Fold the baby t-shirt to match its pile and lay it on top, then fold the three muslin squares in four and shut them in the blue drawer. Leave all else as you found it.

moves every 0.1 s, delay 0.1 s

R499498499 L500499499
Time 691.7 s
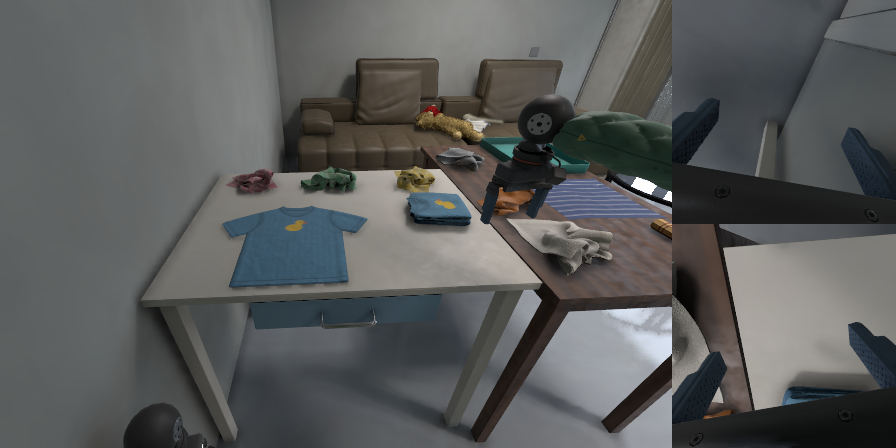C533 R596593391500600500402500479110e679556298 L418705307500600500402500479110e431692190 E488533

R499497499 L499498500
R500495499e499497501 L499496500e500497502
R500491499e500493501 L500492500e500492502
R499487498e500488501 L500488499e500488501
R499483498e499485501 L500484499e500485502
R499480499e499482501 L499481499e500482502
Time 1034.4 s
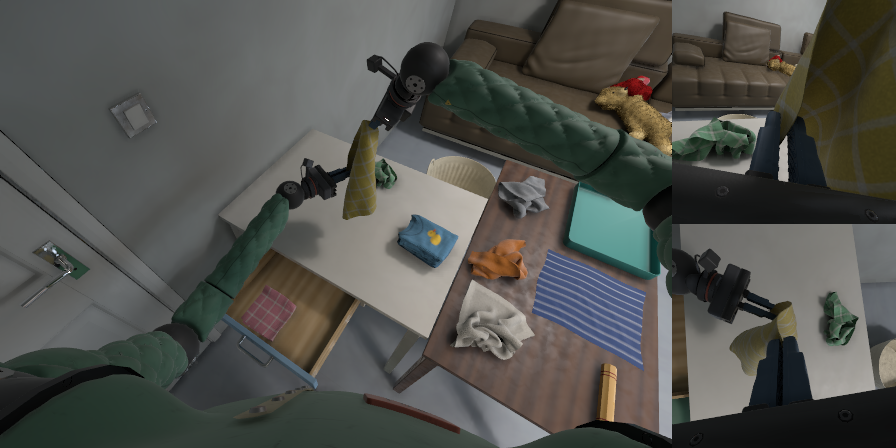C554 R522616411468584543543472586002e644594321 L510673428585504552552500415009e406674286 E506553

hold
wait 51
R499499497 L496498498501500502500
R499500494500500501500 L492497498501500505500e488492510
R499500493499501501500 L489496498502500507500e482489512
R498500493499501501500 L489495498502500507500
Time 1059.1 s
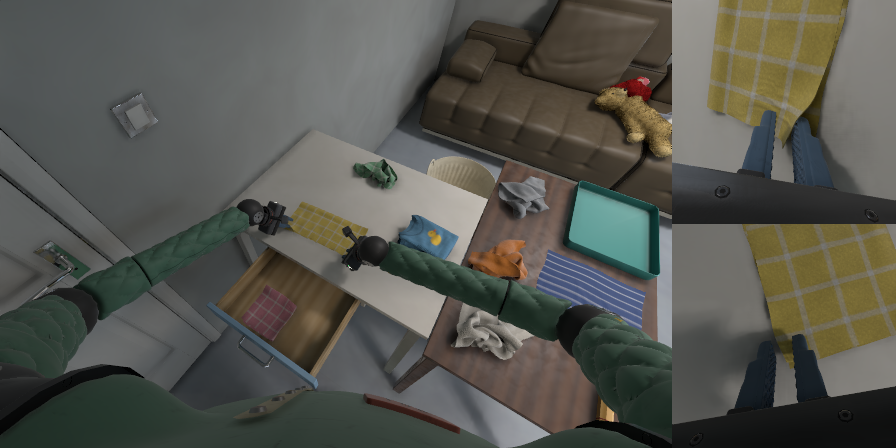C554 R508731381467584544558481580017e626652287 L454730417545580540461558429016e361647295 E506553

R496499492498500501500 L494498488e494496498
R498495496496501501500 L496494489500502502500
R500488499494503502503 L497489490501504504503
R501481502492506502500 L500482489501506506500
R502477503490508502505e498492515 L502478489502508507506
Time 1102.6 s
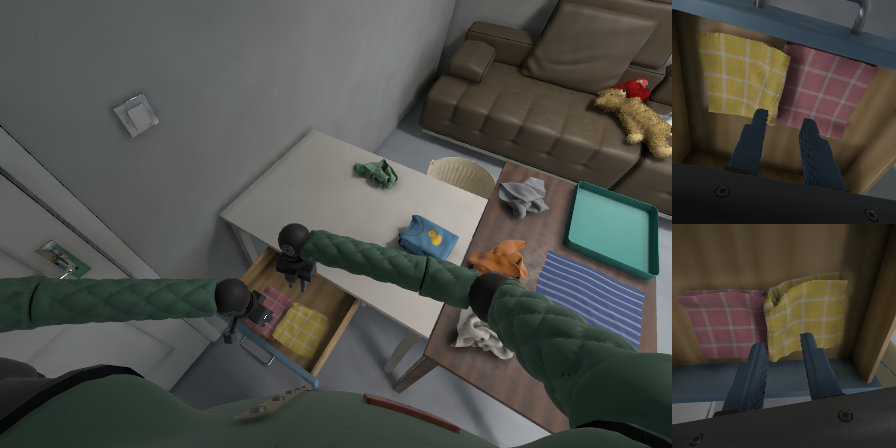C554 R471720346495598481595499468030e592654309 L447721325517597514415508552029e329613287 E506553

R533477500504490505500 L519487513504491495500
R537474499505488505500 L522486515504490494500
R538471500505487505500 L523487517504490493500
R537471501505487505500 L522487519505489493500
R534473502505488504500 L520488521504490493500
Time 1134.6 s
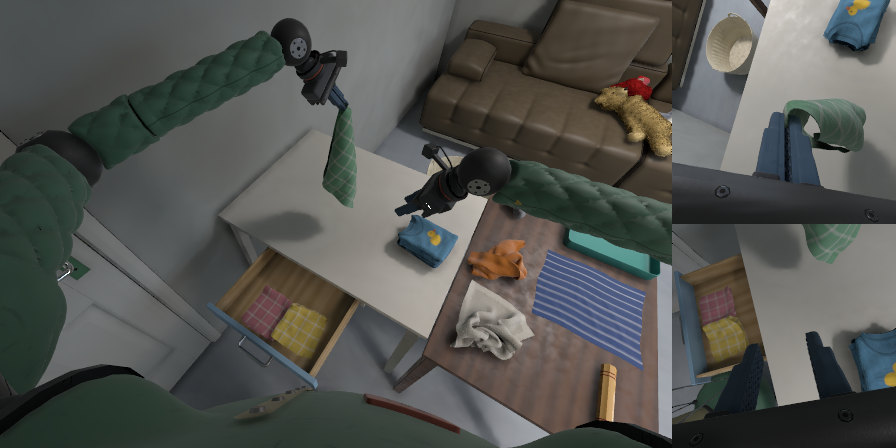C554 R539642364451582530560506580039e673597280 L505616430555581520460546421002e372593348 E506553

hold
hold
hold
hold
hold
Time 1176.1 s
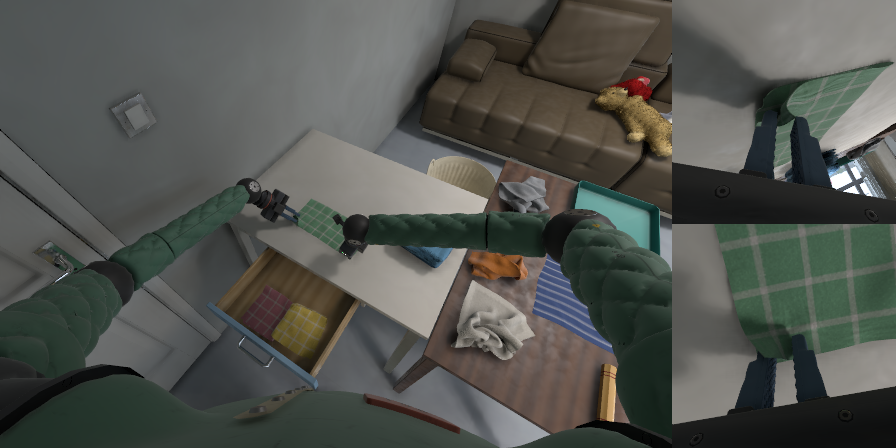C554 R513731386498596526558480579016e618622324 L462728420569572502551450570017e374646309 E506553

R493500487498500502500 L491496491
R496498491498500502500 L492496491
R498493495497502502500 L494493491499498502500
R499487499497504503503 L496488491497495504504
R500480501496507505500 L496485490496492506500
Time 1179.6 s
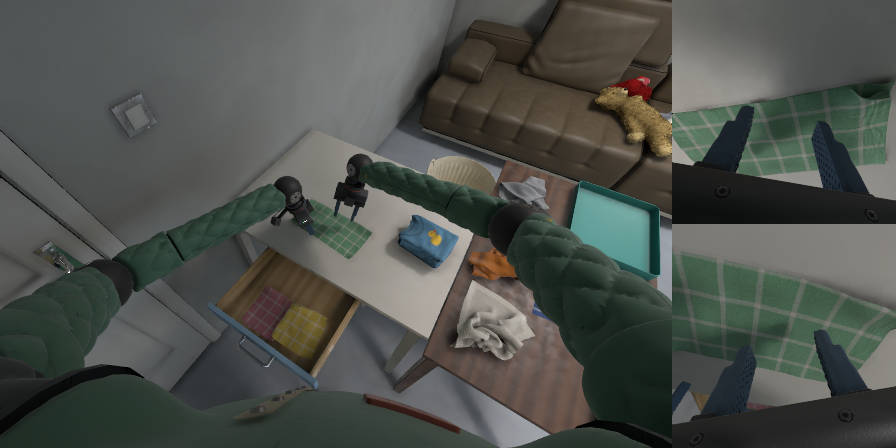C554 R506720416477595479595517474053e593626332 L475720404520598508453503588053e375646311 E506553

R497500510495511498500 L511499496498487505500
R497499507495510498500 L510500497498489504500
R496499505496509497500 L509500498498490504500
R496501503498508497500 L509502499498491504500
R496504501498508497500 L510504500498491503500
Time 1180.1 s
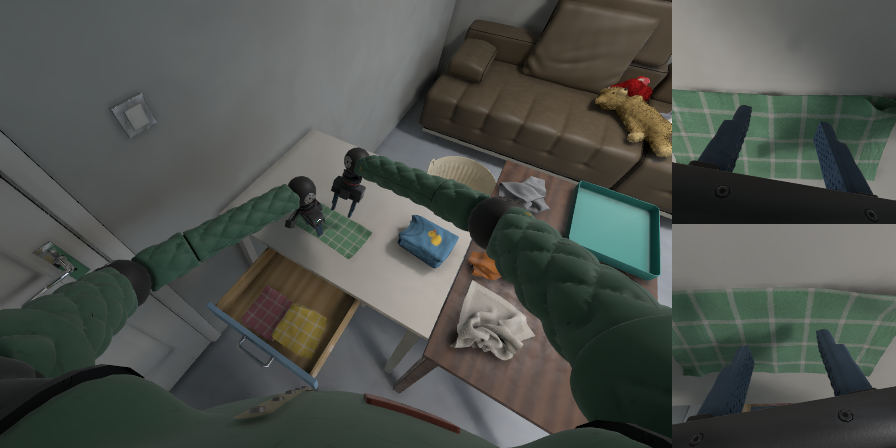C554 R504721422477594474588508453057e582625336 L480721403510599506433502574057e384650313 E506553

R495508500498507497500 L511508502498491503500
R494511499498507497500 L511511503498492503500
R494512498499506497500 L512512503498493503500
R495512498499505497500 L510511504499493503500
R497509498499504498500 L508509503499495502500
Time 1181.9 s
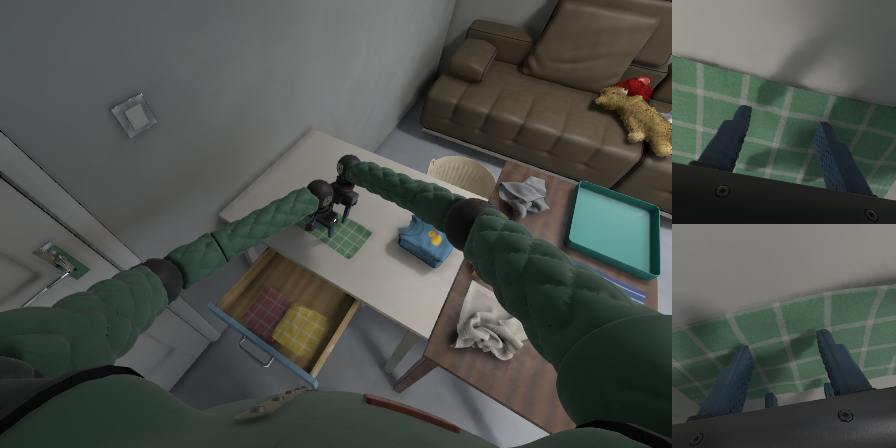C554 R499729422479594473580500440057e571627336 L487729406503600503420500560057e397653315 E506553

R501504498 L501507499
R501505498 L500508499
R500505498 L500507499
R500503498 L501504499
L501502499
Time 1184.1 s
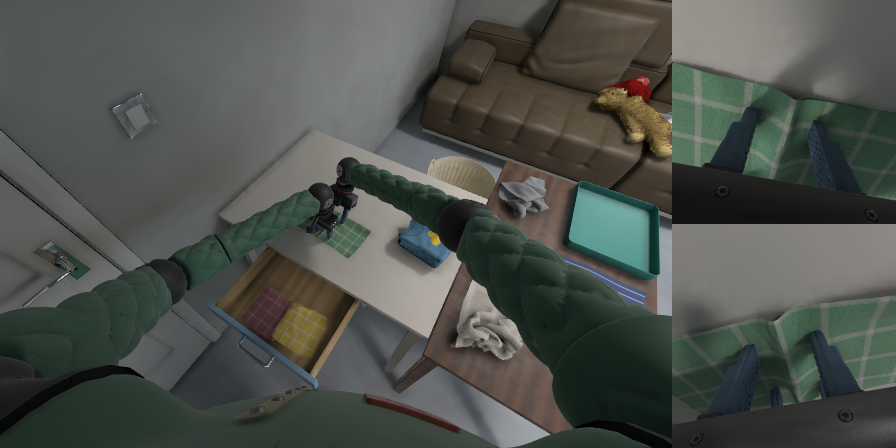C554 R499733423479594473580500440047e568628337 L487733406502600503420500560046e399654316 E506553

hold
hold
hold
R501501498501500500495 L500502498501500500494
hold
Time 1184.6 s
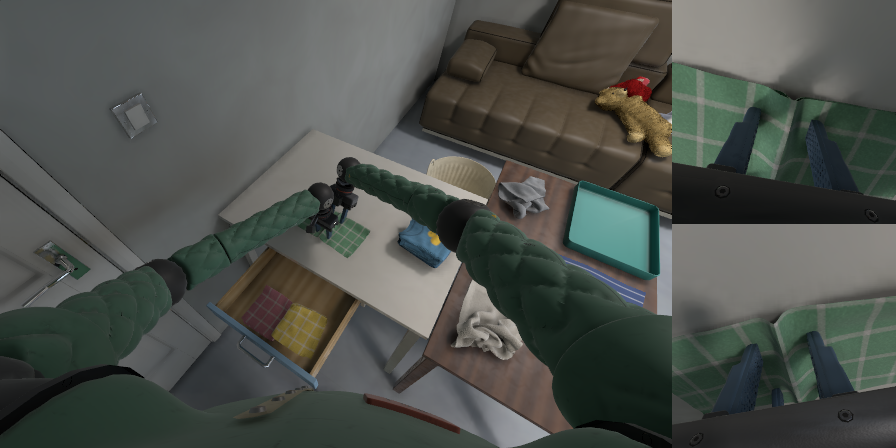C554 R499733423479594473580500440036e568628336 L487733406502600503420500560037e399654316 E506553

L501502498500500500500
hold
R502501498500500500495 L500502498500500500495
hold
hold
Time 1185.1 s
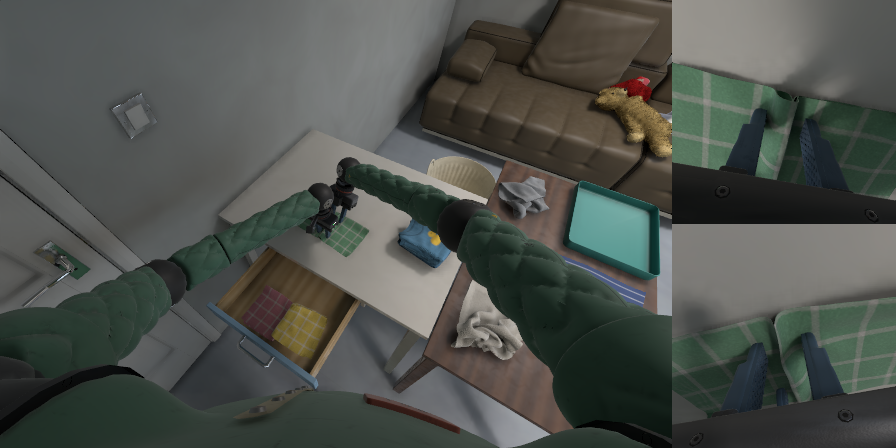C554 R499733423479594473580500440032e568628336 L487733406502600503420500560032e399654316 E506553

hold
R501501498500500500494 L500502499500500500495
hold
hold
L501502498
R502501498500500500495 L501502498500500500494
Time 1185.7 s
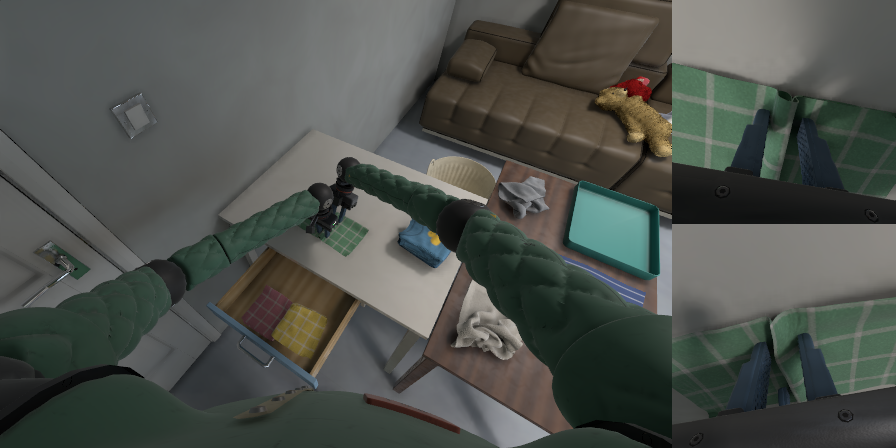C554 R499733423479594473580500440026e567628337 L487733406502600503420500560027e399654316 E506553

hold
hold
hold
R502501497500501500495 L500502498500500500495
hold
hold
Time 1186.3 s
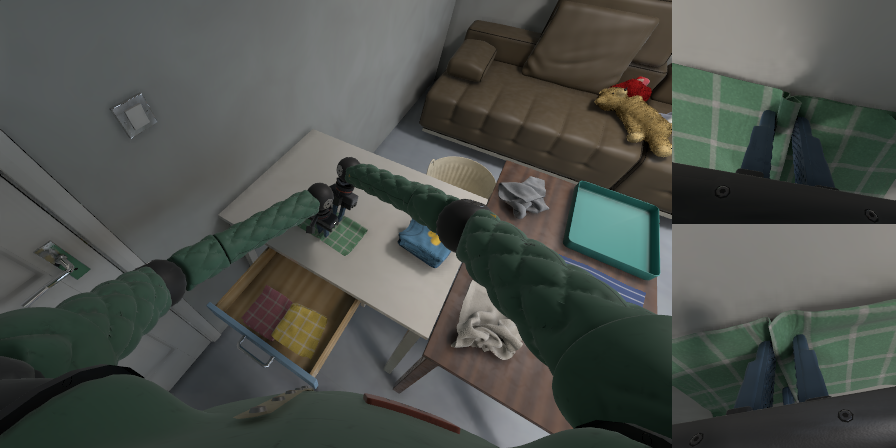C554 R499733423479594473580500440017e568628336 L487733406503600503420500560017e399654316 E506553

R501501498
R501501498501500500494 L501502498500500500494
hold
R502501498500500500500 L501502498500500500493
hold
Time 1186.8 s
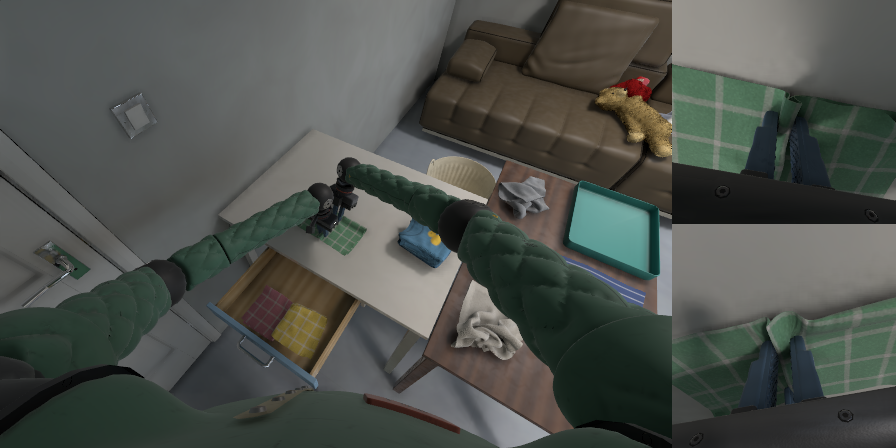C554 R499733423479594473580501440013e568628336 L487733406502600503420500560011e399654316 E506553

R501501498500500500493 L501502498500500500494
R501501497500500500493 L501502498500500500494
R502501498500500500495 L501502498500500500494
R502501498500500500495
R501501498500500500495
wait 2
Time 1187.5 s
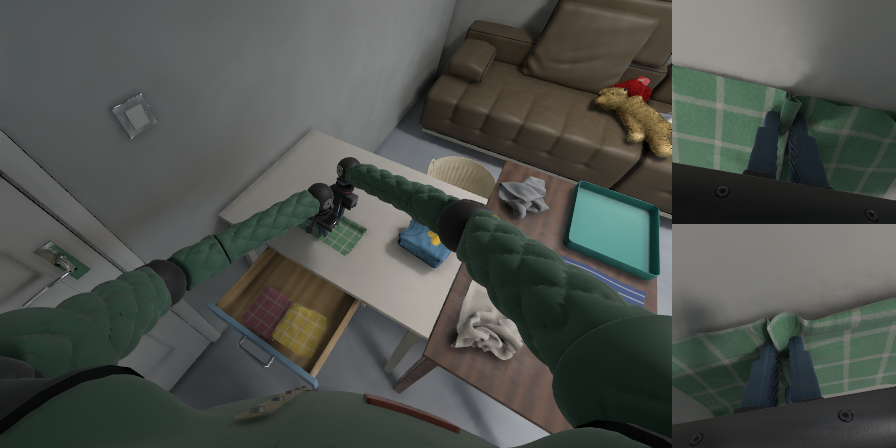C554 R499733423479594473580500440011e567628337 L487733406502600503420500560011e399654316 E506553

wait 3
R502500498 L501501498
L501500498
hold
R502499498
hold
hold
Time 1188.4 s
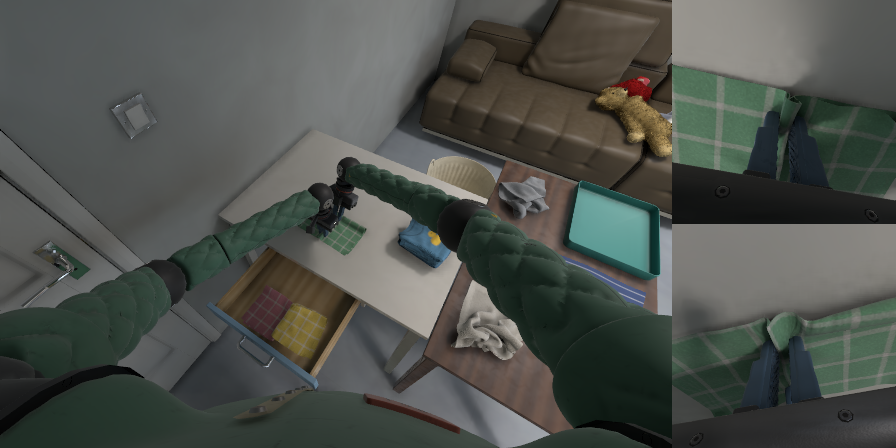C554 R499732422479594472580500440011e568628336 L487733406502600503420500560011e399654315 E506553

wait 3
R501499498 L501499499
R501498498 L501498499
R501497498 L500497498
R502495498 L500495498
R501491498 L501492499
R501488498 L501489499
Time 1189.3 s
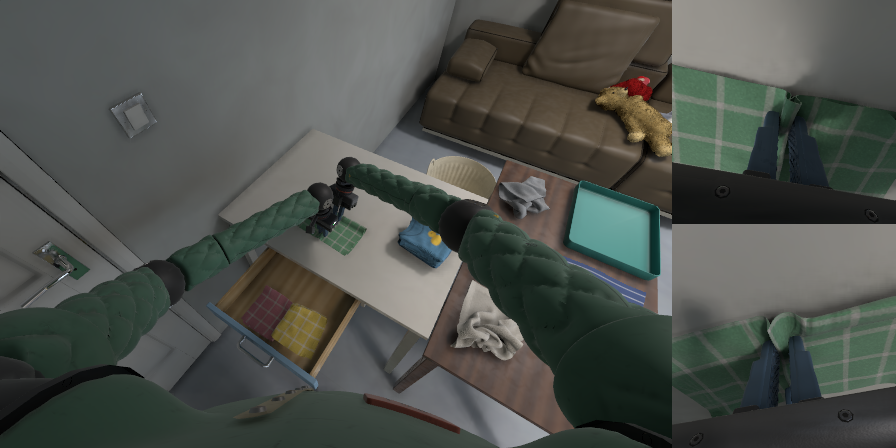C554 R499732422479594473580500440011e569627336 L487732405503600503420500560011e398654315 E506553

R501485499 L501485499
R501483499 L500483499
R501482499 L500483499e501494509
R501483498 L500483499
R501487499 L501486499
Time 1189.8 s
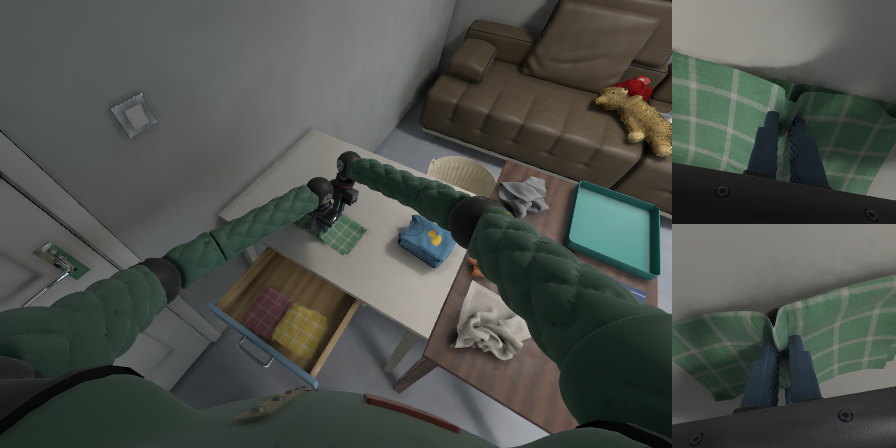C554 R499724422479594473580500440011e576625337 L487725406502600503420500560011e395652317 E506553

R501490499 L501491498
L501495499
hold
hold
hold
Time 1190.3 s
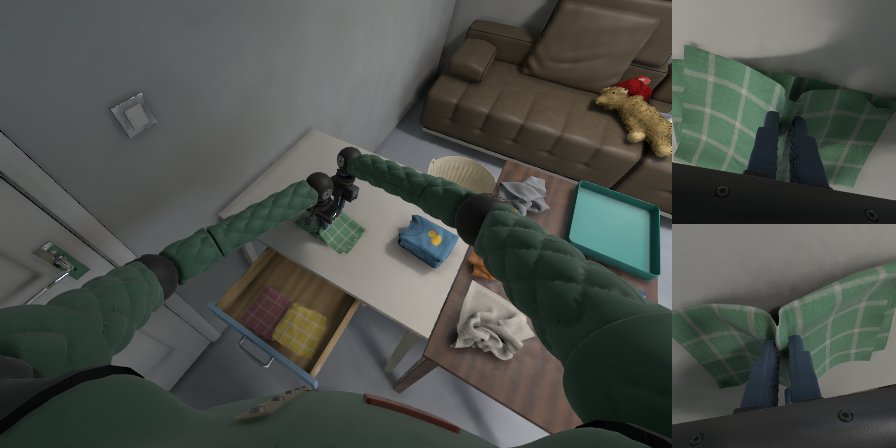C554 R499721422479594473580500440011e577624337 L487722406503600503420500560011e395651317 E506553

hold
R501500498 L500501498
R501503498 L500504498
R501507499 L501507499
R501509499 L501510499
R501511498 L501512499
R501512498 L501513499
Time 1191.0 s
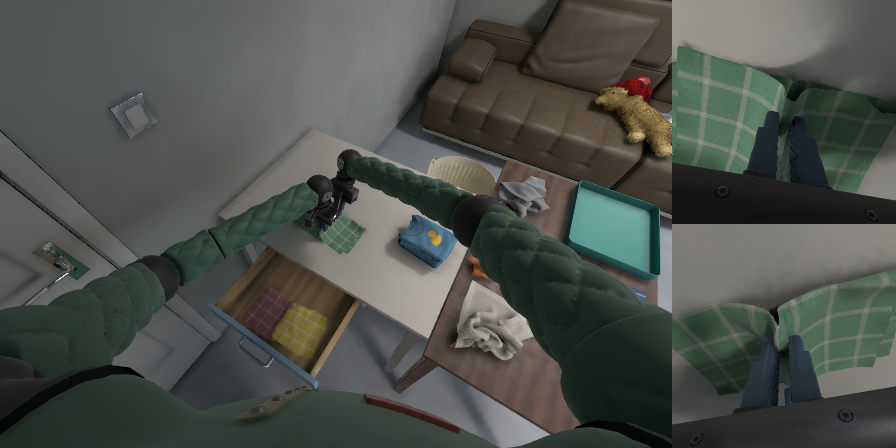C554 R499725422479594472580500440011e575625337 L487725406503600503420500560011e396652316 E506553

R500511498501500500500 L501512499
R500509499 L500509499
R501508499 L500507499
R501505498 L500506499
R501503498 L501505499
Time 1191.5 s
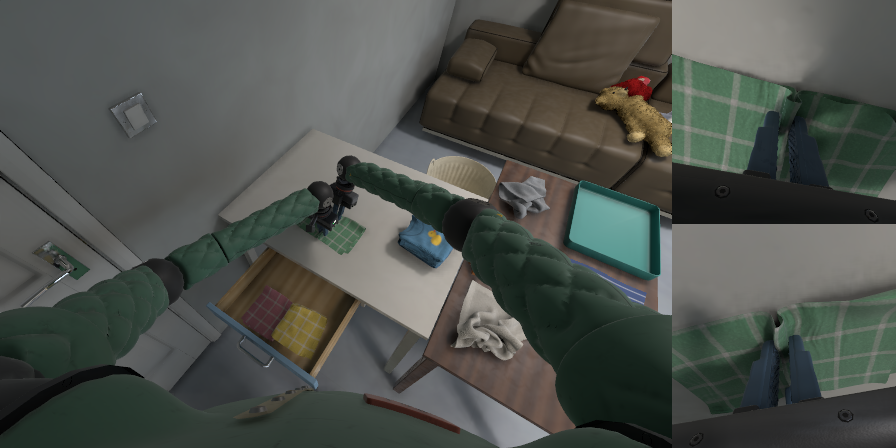C554 R499731422479594473580500440011e570627336 L487732406503600503420500560011e397654315 E506553

R501502499 L501503499
hold
hold
R501500499500500500510 L500501499500500500510
R501500499500500500505 L500501499500500500505
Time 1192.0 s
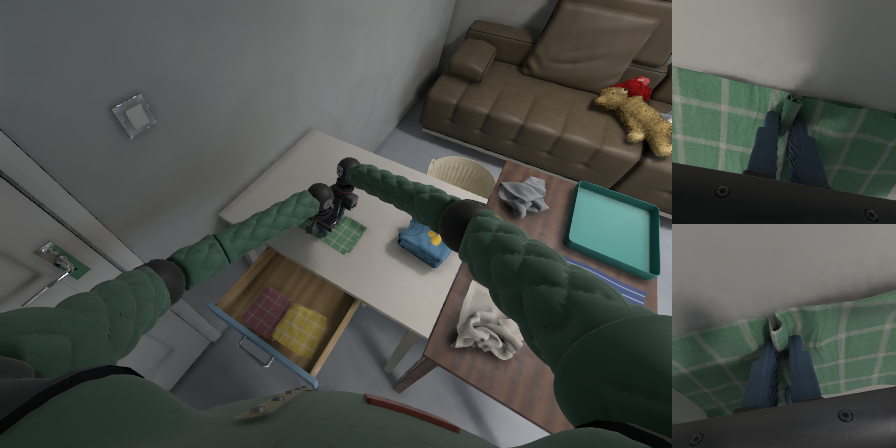C554 R499732422479594473580500440011e569628336 L487733406502600503420500560011e398654316 E506553

hold
hold
hold
hold
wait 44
R502500498500500500506 L501500499500500501506
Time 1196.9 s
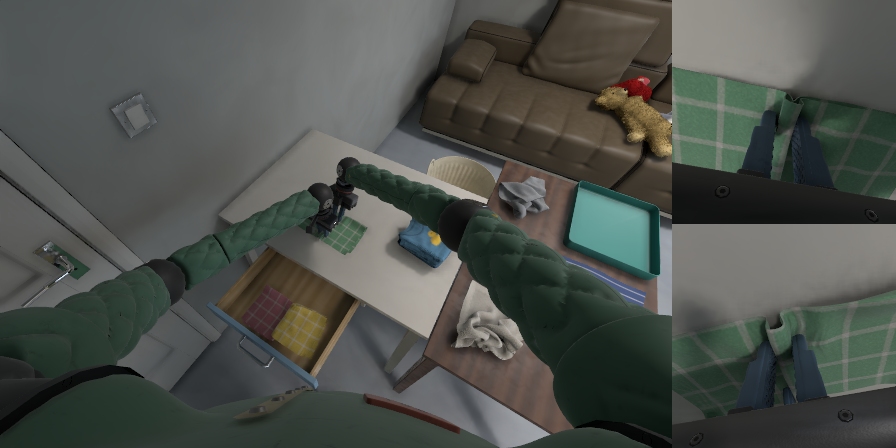C554 R499732422479594473580500440016e568627336 L487733406503600503420500560016e398654316 E506553

hold
L501501499500500500500
R501500498
hold
hold
R501500498500500500506 L500500499500500500506
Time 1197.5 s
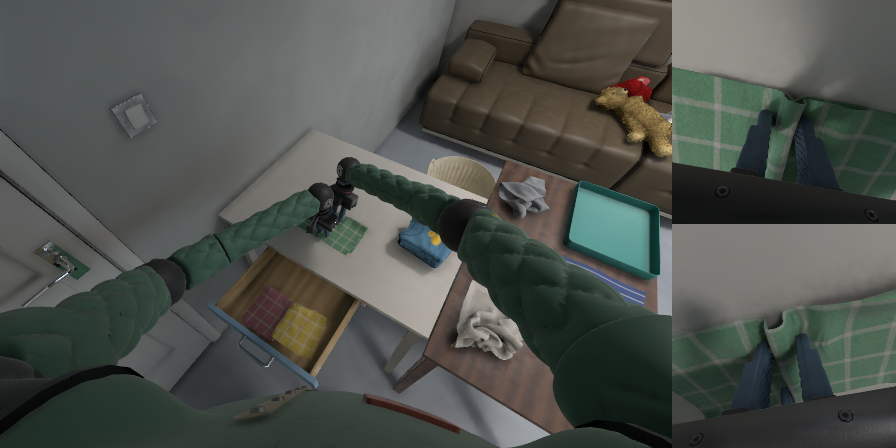C554 R499732423479594473580500440022e568627336 L487733406502600503420500560022e399654316 E506553

hold
R501500498500500500506 L500501499500500500506
hold
R501500498501500500507 L500500498500500500506
hold
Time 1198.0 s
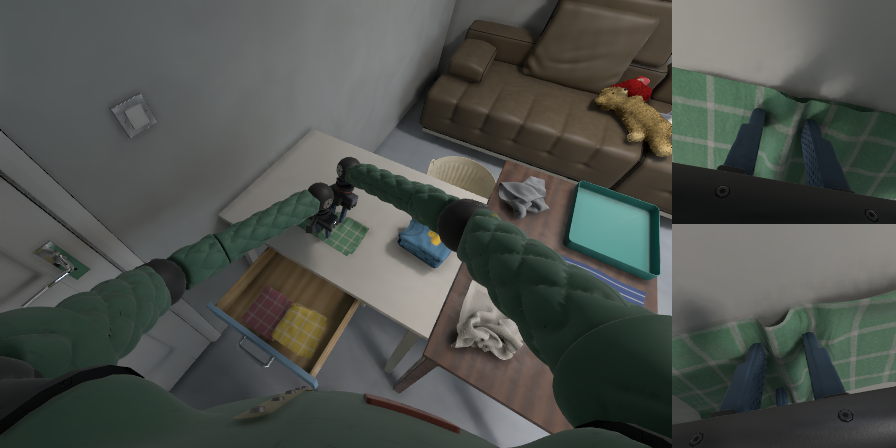C554 R499732423479594473580500440033e568627336 L487733406502600503420500560034e398654316 E506553

R502500498500500500506 L501501499501500500507
hold
R501500498500500500505 L500500499500500500505
hold
hold
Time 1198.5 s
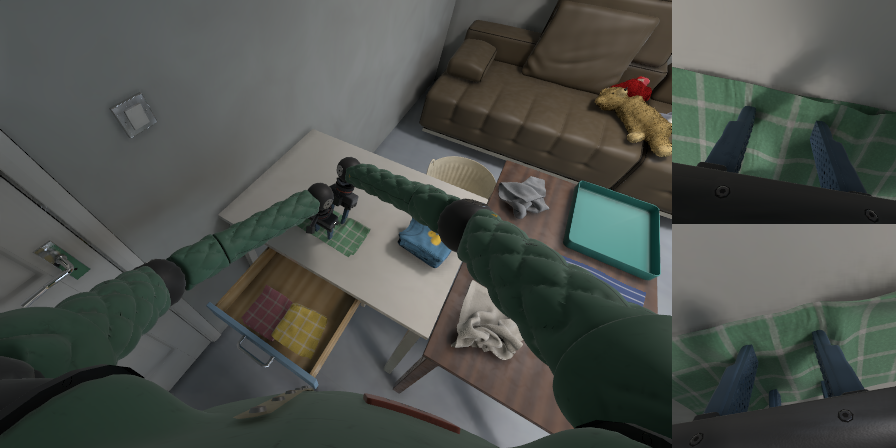C554 R499732423479594473580500440050e568627336 L487733406502600503420500560051e398654316 E506553

hold
R502496497 L501496498
R501492498500500500510 L500493498500500500509
R500491499 L499492499
R498492500 L497493500
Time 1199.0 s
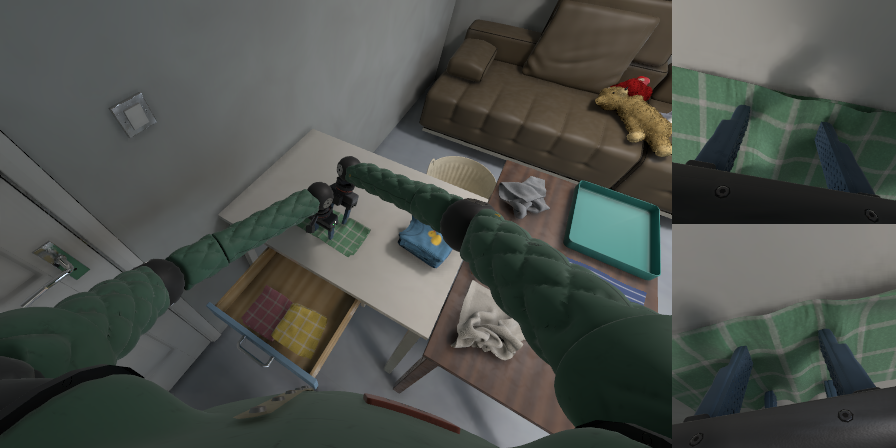C554 R499731422479594473580500440060e570627336 L487732405502600503420500560060e398654315 E506553

hold
R499498499 L499500499
R500502498 L500504499
R501505498 L501506499500500500503
R502506498 L501506499
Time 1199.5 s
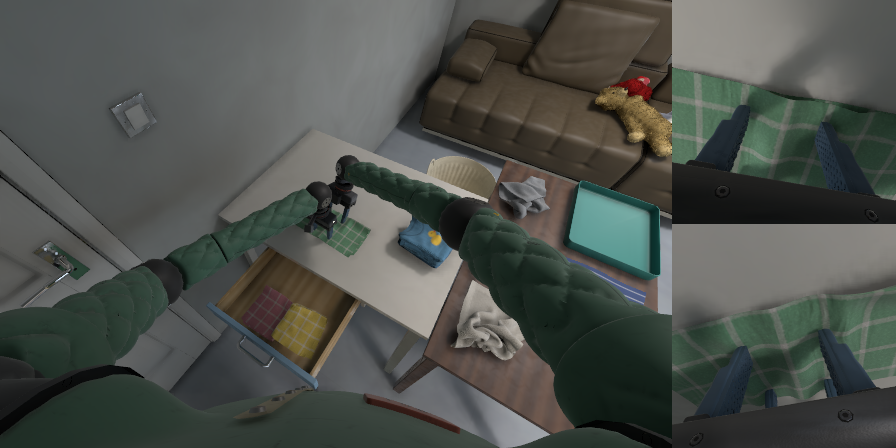C554 R499732422479594473580500440060e568627336 L486733406503600503420500560062e397654315 E506553

R502505498 L501505499
R501502498 L500504498500500501497
hold
L500504499500500500496
hold
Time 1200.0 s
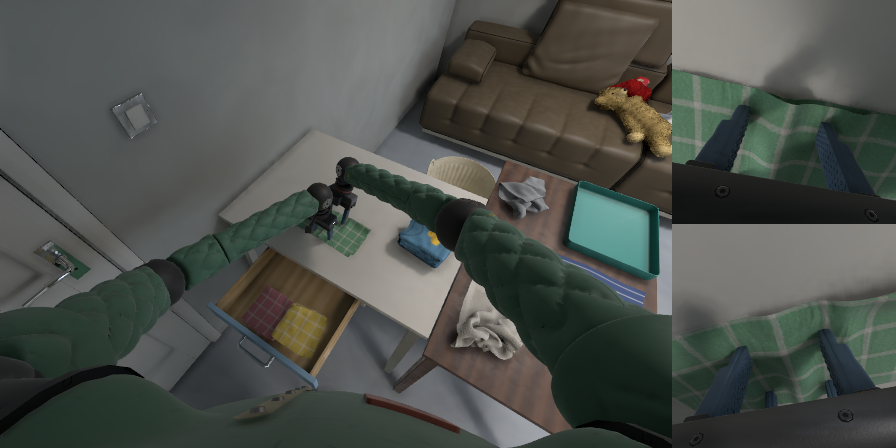C554 R499733423479594473580500440060e567627337 L486733407502600503420500560059e398654316 E506553

L500504499500500500503
hold
hold
hold
R501503498500500500495 L500504499500500500493
hold
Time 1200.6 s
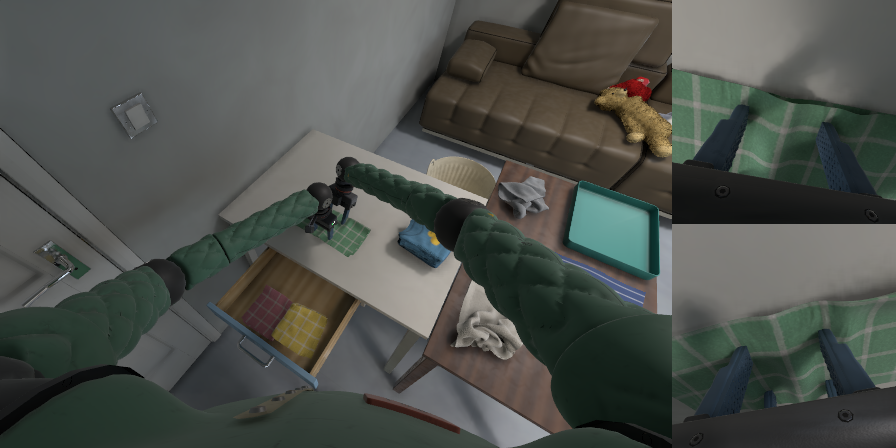C554 R499733424479594473580500440057e566627337 L486733407502600503420500560062e398654317 E506553

hold
L500504498
R501503498501500500495 L500504498501501500495
hold
L500504498500500500500
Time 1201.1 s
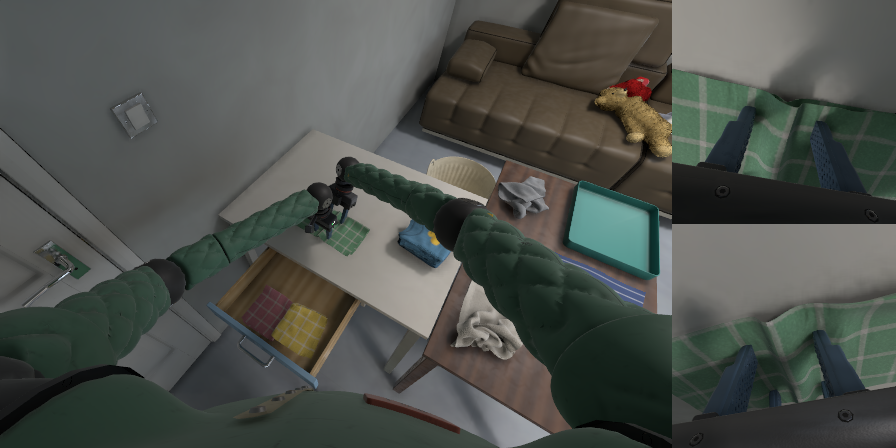C554 R499733424479594473580500440051e566627337 L487733407502600503420500560050e398654316 E506553

hold
R501503497500500500492 L500504498500500500493
hold
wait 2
R501503497500500500495 L500504498500500500494
hold
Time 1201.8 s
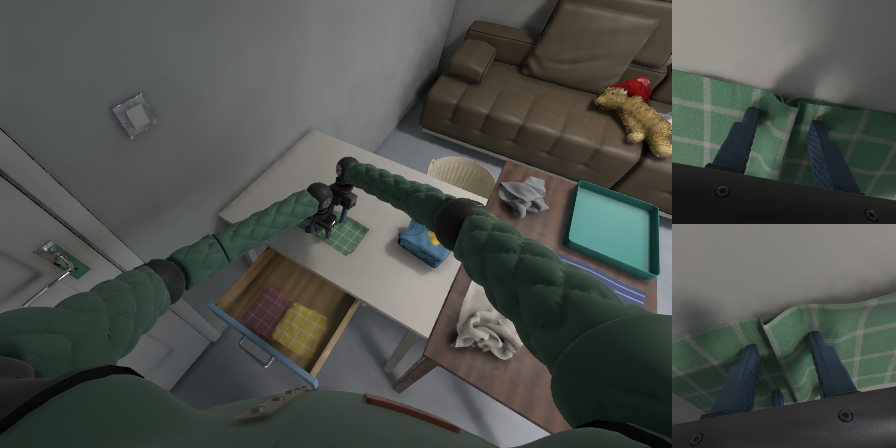C554 R499732424479594473580500440039e566627337 L486733407502600503420500560039e398654316 E506553

hold
hold
R501503497500500500492 L500504498500500500493
hold
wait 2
R501503497501500500495 L500504498500500500494
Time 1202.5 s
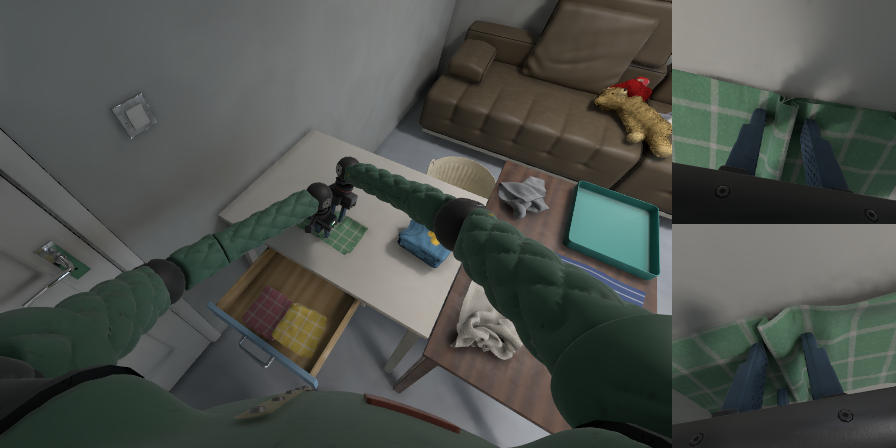C554 R499732424479594473580500440032e566627337 L487733407503600503420500560032e398654316 E506553

hold
hold
hold
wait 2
R501503498500500500494 L500504498500500500494
hold
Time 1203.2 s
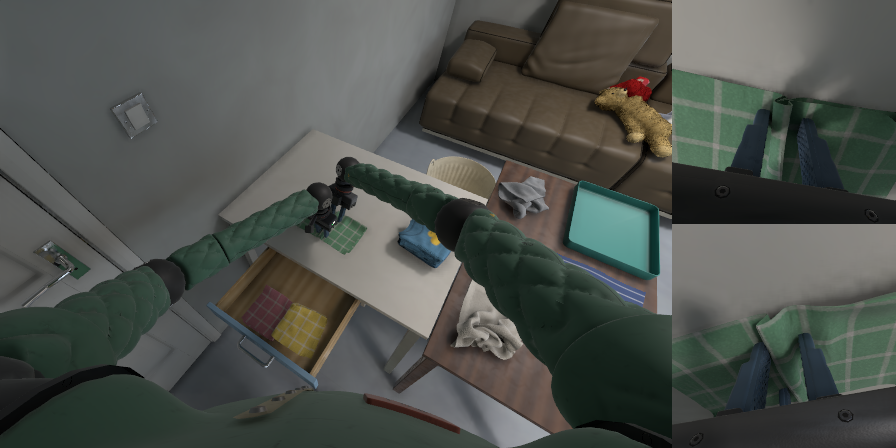C554 R499733424479594473580500440027e566627337 L487733407503600503420500560027e398654316 E506553

hold
hold
R501503497500500500496 L499504498500500501497
hold
hold
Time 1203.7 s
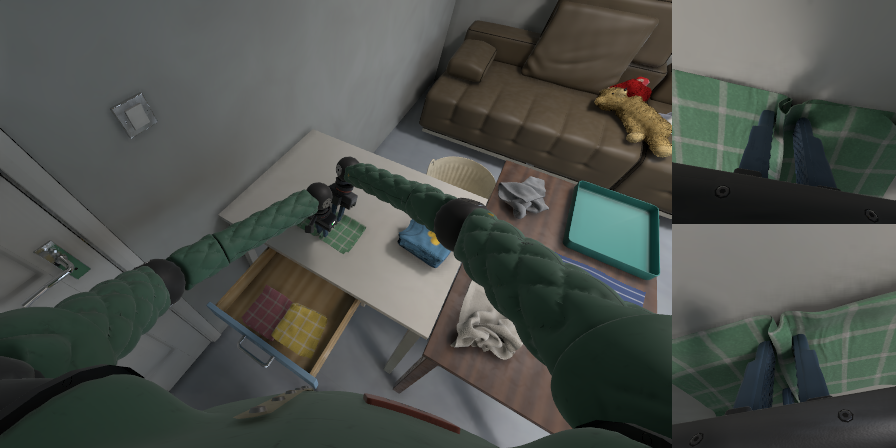C554 R499733424479594473580500440018e566627337 L486733407502600503420500560019e398654316 E506553

hold
R501503497500500500494 L500504498500500500493
hold
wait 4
R501503497500500500495 L500504498500500500496
hold
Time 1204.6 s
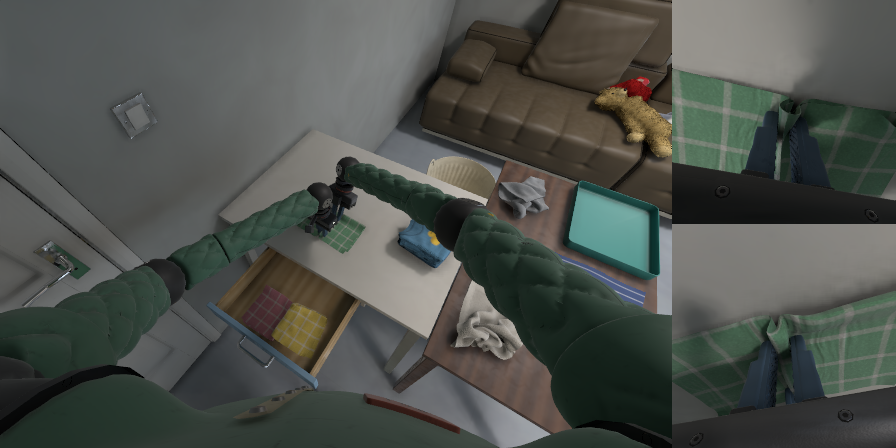C554 R499732424479594473580500440014e566627337 L487733407502600503420500560013e398654316 E506553

R501503497500500499495 L499504498500500500496
hold
R501503497500500500494 L500504498
R501503497500500500494
R501503497500500500494
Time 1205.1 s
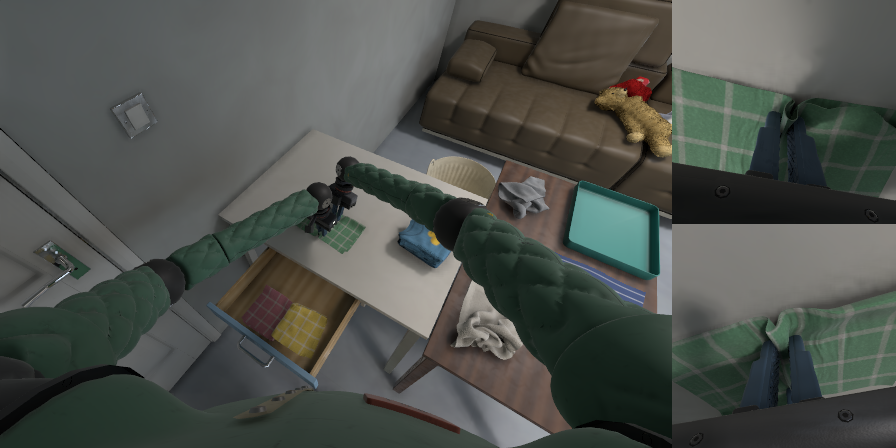C554 R499732424479594473580500440010e566627337 L486733407502600503420500560009e398654316 E506553

R501503497500500500494
R501503497500500500495
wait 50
R501501497 L500502498
R501500497 L500501498
R501498498 L500498498500499500495
R501495497 L500495498
R501490497 L500491498
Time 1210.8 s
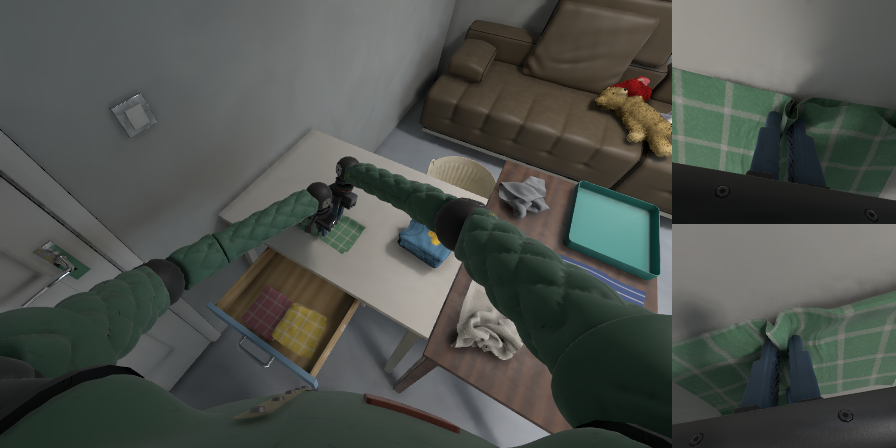C554 R499732423479594472580500440010e567627337 L486733406502600503420500560008e398654316 E506553

R501487498 L501487498
R501484498 L501484498
R500483498 L501483499
R501483499 L501483499
R501484499 L501484499
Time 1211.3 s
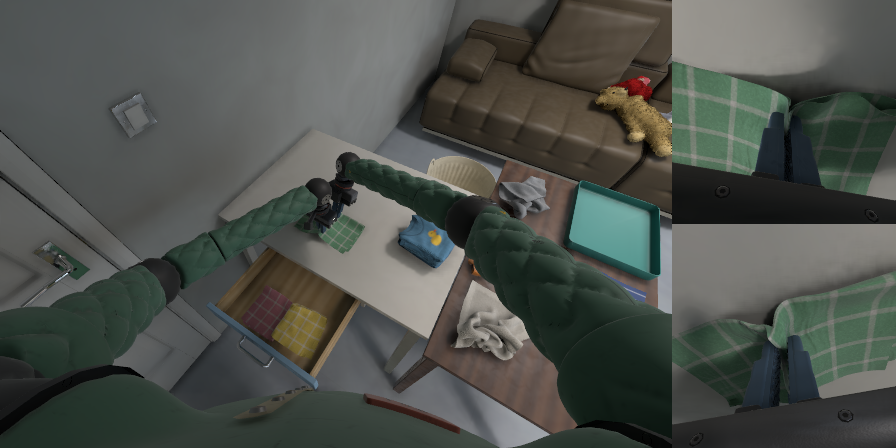C554 R499726422480594473580500440009e572625337 L486727406502600503420500560003e396653315 E506553

R501487499 L500488499
R501490499 L501491499
L501495499
hold
hold
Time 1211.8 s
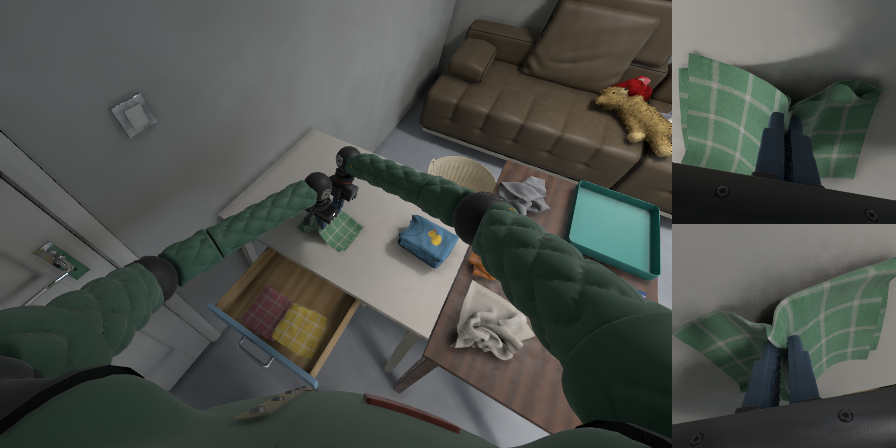C554 R499721422479594473580500440009e576624337 L486722406502600503420500560003e394652316 E506553

R500496498 L500496499
R499493497501500500500 L500492499501501500500e503495507
R500489497 L500487499
R500484498 L499483498
R499480498 L499480497
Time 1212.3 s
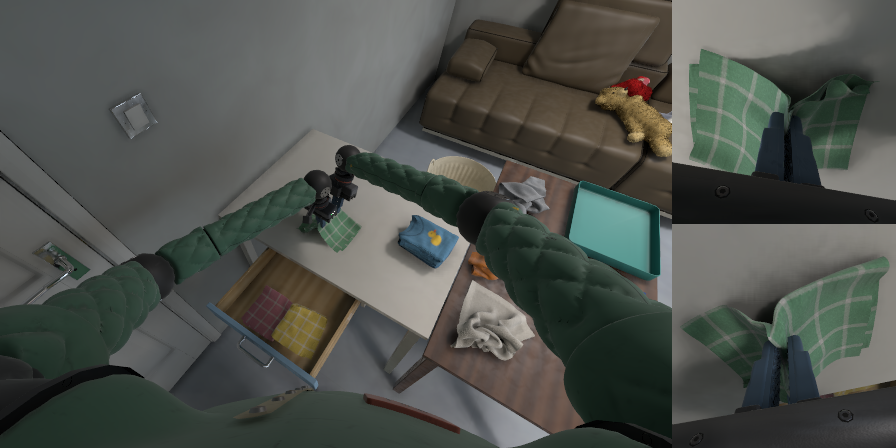C554 R498718422480594473580500440009e579623338 L486717405503600504420500560003e392650317 E506553

R497477497501500499500 L499478497
R497476496 L498476497501499499500
R498474496 L497475497
R497474496501500500500 L496475496501500499500
R496476495 L497476496
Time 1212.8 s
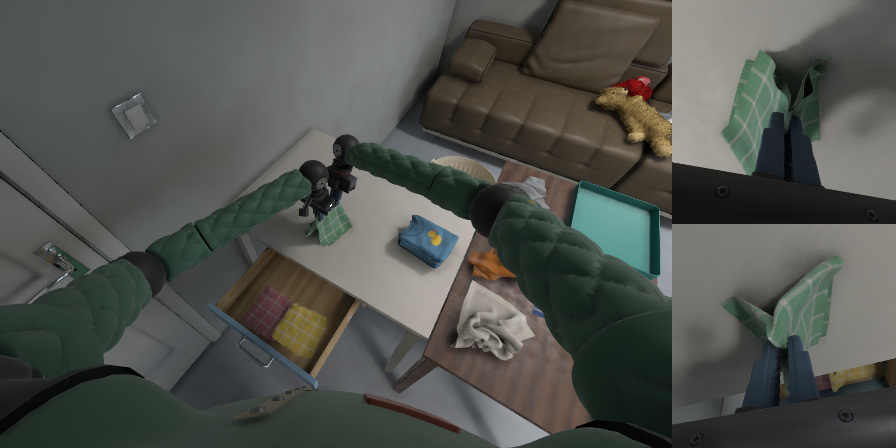C554 R497707421481595474580500440009e584619339 L484707404504600505420500560003e389648317 E506553

R496478495501500499500 L496478496501500500500
R497481496501500499500 L496481495502500499500
R496485495501500499500 L496485495
R495490494 L495490494
R492493492501500500500 L494494492501499500500
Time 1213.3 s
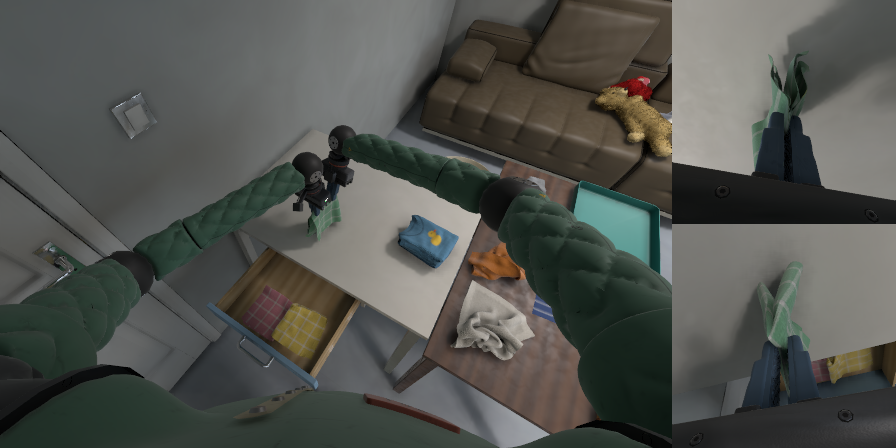C554 R494697419482596476580500440009e588615340 L482697402505600507420500560003e383646316 E506553

R489496488502499500500 L490497489502499500500
R486497483502499499500 L486497483502499500500
R482497478502499499500 L482497478502499499500
R477497473503500500500 L478497473503499500500
R474498470503500501500 L474498470503499500500
